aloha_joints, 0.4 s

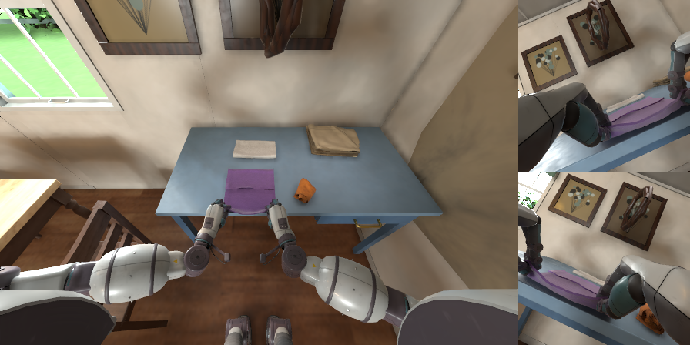R joints 11 41 -62 118 -63 -54 102, 477 -48 841, 68 21 -70, 72 1 70, 0, tips 22 46 154, 31 64 156, 6 65 154. L joints 31 56 -86 119 -62 -65 120, 480 146 843, 69 -20 -70, -71 -1 -70, 0, tips 22 -44 154, 32 -63 155, 5 -61 154. Torso joints 569. Base. Head 0 50. Camera 104 0 1544, 64 0 -77, 0 -100 0
[0.535, 0.976, -1.493, 2.083, -1.080, -1.132, 2.086, 0.00, 0.022, -0.044, 0.154, 0.032, -0.063, 0.155, 0.005, -0.061, 0.154, 0.190, 0.719, -1.079, 2.062, -1.103, -0.940, 1.773, 0.00, 0.022, 0.046, 0.154, 0.031, 0.064, 0.156, 0.006, 0.065, 0.154, 0.569, 0.000, 0.000, 0.000, -0.001, 0.873]

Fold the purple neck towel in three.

[0.684, 1.028, -1.441, 2.206, -0.564, -1.045, 1.857, 0.00, 0.023, -0.066, 0.147, 0.029, -0.049, 0.150, 0.006, -0.056, 0.152, 0.343, 0.743, -1.049, 2.183, -0.533, -1.029, 1.469, 0.00, 0.024, 0.066, 0.147, 0.029, 0.050, 0.150, 0.006, 0.059, 0.151, 0.569, 0.000, 0.000, 0.000, 0.000, 0.873]
